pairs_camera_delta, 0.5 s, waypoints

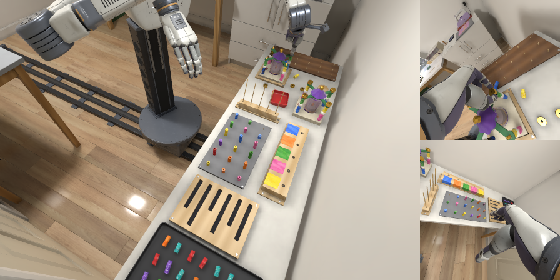R -70 -242 696, -4 58 81, 61 66 -44, 96, tips 15 -12 123, 21 106 124, 4 106 125, -13 107 122, -28 104 102. L 384 -410 1046, -3 59 81, -45 72 -54, 6, tips 16 -32 124, 15 -62 125, 6 -45 62, -10 -43 56, -22 -41 51. Base. Camera 1517, 4 -58 -81

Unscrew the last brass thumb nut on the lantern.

R: position x=+0 y=+0 z=+0 | L: rotation rx=+0.1 ry=+1.7 rz=+2.9 grip=-6 thumb thumb_x=+0 thumb_y=-1 thumb_z=+0 index index_x=+0 index_y=+1 index_z=+0 middle middle_x=+0 middle_y=+0 middle_z=+0 ring ring_x=+0 ring_y=+0 ring_z=+0 little little_x=+0 little_y=+0 little_z=+0 | base forward=+0 left=+0 turn_left=+0.0
